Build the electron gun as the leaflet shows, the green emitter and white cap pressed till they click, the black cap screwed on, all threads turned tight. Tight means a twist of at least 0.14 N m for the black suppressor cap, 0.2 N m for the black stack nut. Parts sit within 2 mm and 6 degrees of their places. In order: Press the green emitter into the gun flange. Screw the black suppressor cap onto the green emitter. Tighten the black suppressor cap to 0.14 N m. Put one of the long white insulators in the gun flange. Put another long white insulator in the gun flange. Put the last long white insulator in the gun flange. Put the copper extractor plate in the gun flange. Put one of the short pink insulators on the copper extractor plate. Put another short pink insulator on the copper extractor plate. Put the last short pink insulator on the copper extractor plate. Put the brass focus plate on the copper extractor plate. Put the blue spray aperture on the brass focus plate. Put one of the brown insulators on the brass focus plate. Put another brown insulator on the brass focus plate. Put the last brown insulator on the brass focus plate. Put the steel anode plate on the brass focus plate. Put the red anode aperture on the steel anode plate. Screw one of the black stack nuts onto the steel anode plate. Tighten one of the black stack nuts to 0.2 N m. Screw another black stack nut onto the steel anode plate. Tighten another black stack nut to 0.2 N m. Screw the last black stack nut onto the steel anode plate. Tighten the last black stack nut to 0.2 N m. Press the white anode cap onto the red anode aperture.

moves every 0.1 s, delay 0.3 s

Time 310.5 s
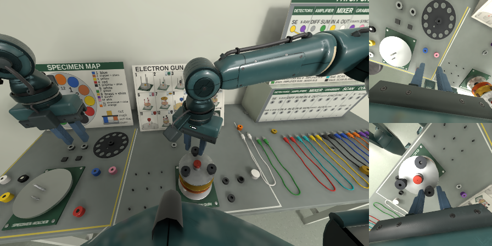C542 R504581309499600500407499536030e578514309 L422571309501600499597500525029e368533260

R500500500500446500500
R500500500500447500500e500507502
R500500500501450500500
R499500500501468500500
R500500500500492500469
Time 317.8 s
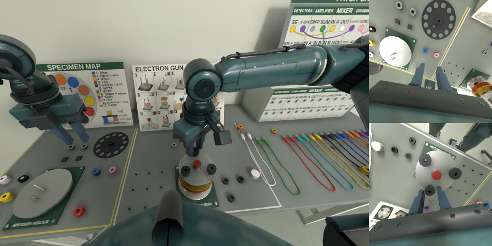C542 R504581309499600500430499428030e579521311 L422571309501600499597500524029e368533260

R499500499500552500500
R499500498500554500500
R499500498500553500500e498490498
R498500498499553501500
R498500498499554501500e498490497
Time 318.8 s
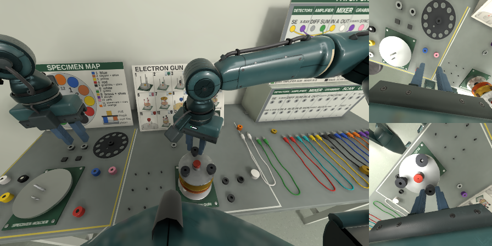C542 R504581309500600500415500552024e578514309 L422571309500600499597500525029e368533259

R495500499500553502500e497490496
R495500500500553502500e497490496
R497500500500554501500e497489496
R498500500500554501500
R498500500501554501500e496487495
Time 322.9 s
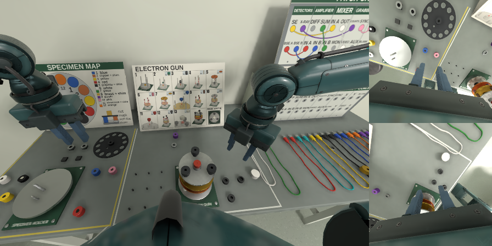C542 R539584308498600500572501431040e608508285 L422571309501600499597500524029e368533259

R526531500500491499500e513526481
R514524500501494499500
R506516500501496499500
R502508500500498500500
hold
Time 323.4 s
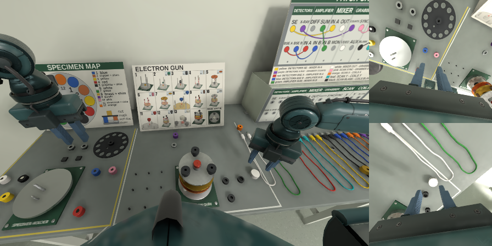C542 R560601308499600500585501448043e624531271 L422571309501600499597500525029e368533260

hold
hold
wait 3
R499504500
R499510500
R499515500e499508504
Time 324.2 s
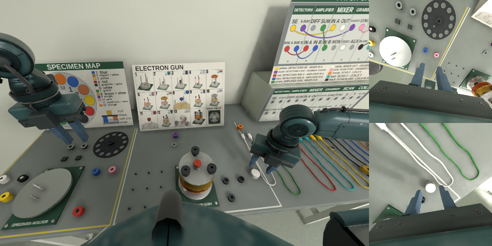C542 R562606308499600500587501451043e624532270 L422571309501600499597500525029e368533260

R499516501
R500513500
R500508500
hold
hold
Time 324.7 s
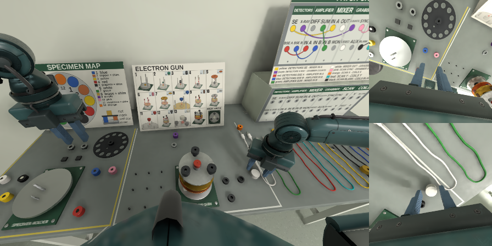C542 R561612308500600500587500451043e624535272 L422571309501600499597500524029e368533260

R500500500500500500460
R500500500500500500460
R500500500500500500460
R500500500500500500466
hold
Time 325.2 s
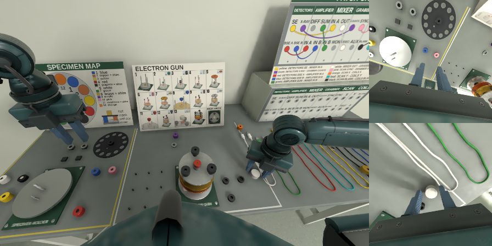C542 R561613308500600500587500451038e624535273 L422571309501600499597500525029e368533260

hold
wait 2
R500492500
R499483500
R493470499500496500500
R486461497500491499500
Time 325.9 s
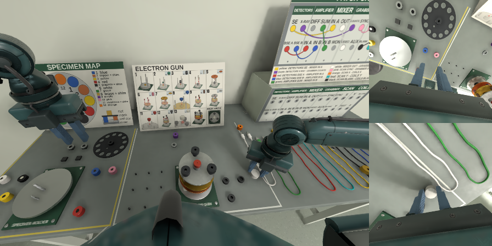C542 R561613308500600500587500451029e624535273 L422571309501600499597500525029e368533260

R476458496500489499500
R468462495499488500500
R462466495499488500500e478473531
R459468494500488500500e473470532
R456470493500488500500
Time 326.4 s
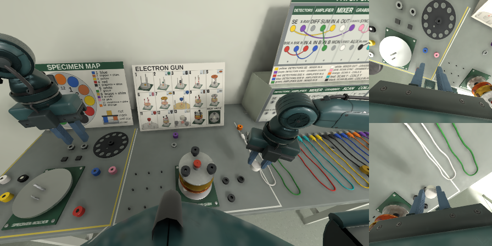C542 R553595307500600501593500462029e622531275 L422571309501600499597500525029e368533260

R455473493499488501500
R454476494499487501500
R453479494500487501500
R452482494500488500500e454478524
R454487494500489500500e454481520
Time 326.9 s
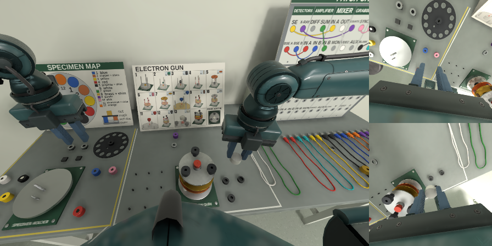C542 R531579303500600500599500484029e607517292 L422571309500600499597500525029e368533260

R461497494500491501500
R471506495500492501500
R484510498500495501500
R494510500
R499506500500499501500
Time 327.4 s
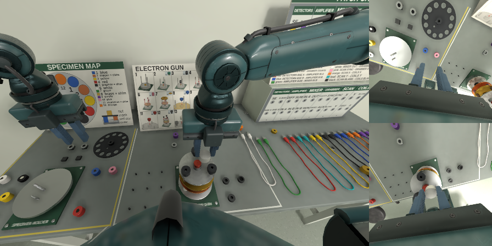C542 R508573300500600500600500504029e584507304 L422571309501600499597500525029e368533260

hold
hold
hold
hold
hold
hold
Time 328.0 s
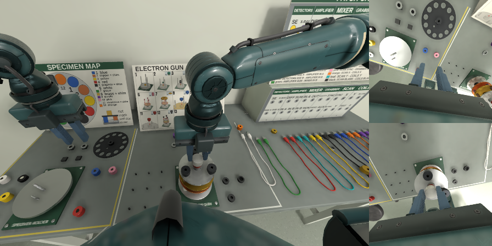C542 R505576300499600500600501508029e579508306 L422571309501600499597500525029e368533260

R500502500
R501503500
R501505500
R500505500
R500505500
R500505500
R500505500
R500504500
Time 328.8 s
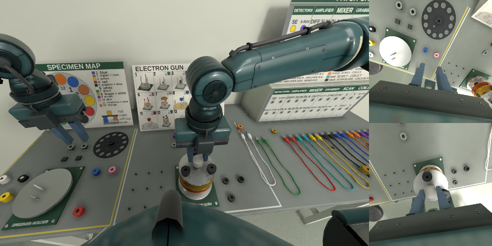C542 R505578300499600500600501508029e579509307 L422571309501600499597500525029e368533260

R500504500
R500503500
R500502500
hold
hold
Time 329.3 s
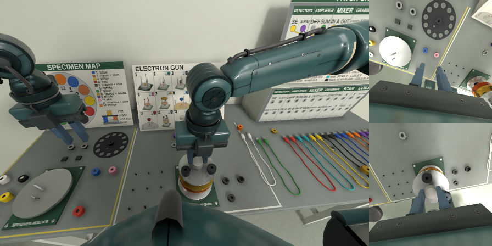C542 R505580300499600500600501508029e579510307 L422571309501600499597500525029e368533260

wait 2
R500502500
R500504500
R500506500
R500508500
hold
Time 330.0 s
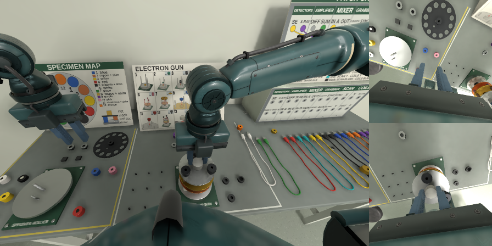C542 R505581300499600500600501508029e579511308 L422571309501600499597500525029e368533260

R500506500
R500503500
R500501500
R500499500
R500497500
hold
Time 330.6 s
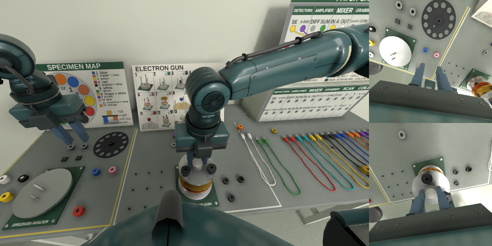C542 R505581300499600500600501508029e578511308 L422571309501600499597500524029e368533260

hold
hold
hold
hold
R500500500
hold
hold
hold
R500500500500500500510
R500500500500500500505
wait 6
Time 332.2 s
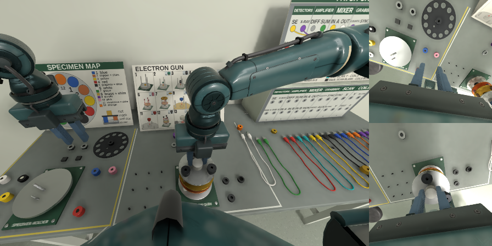C542 R505581300499600500600501508029e578511308 L422571309501600499597500524029e368533260

R501497500500500500504
R503488500
R510479500500500500513
R525474501
R538473502500500499518
R546477503
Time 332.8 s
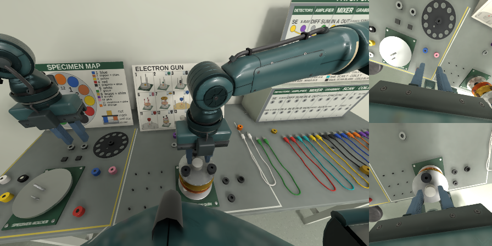C542 R506578300499600500600501508042e579510307 L422571309501600499597500525029e368533260

R549482503500500500518
R551487503e547512464
R549491503500500499512
R542496502
R532501502499500499503
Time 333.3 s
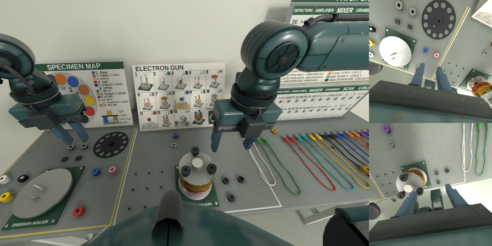C542 R528566301498600500600502508077e600511295 L422571309501600499597500525029e368533260

R520504502
R510505501
hold
R501501500
hold
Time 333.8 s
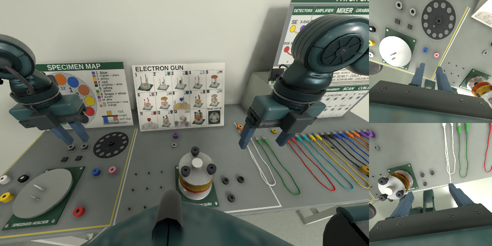C542 R545566302498600499600502508088e616519281 L422571309501600499597500525029e368533260

hold
hold
hold
hold
hold
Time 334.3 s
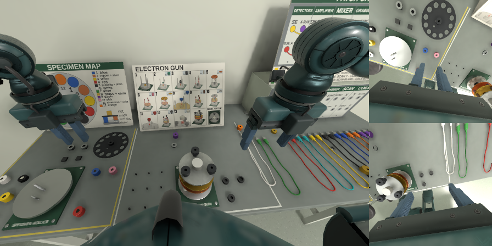C542 R545566302499600499600501508088e617520280 L422571309501600499597500525029e368533260

hold
hold
hold
hold
hold
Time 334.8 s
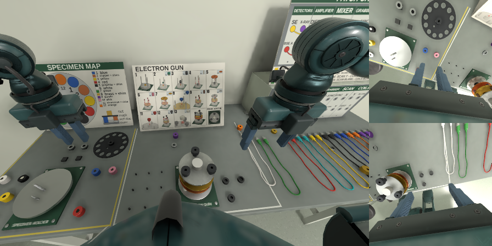C542 R545566302499600499600501508088e617520280 L422571309501600499597500525029e368533260

done
